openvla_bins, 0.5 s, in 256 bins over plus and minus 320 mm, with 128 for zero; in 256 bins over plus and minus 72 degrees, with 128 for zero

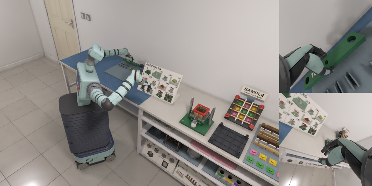R 50 -15 1548, -3 80 60, 91 -23 35, 17, tips 13 24 105, 20 54 105, 5 54 105. L -110 -396 2480, -3 79 61, -63 46 -63, 32, tips 13 -16 104, 19 -60 105, 4 -61 105. Base. Camera 1240, 3 -79 -61

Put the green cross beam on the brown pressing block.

128 128 128 128 128 128 56 128 128 128 128 128 128 128 128 128 128 125 126 128 128 128 56 128 128 128 128 128 128 128 128 128 128 128 128
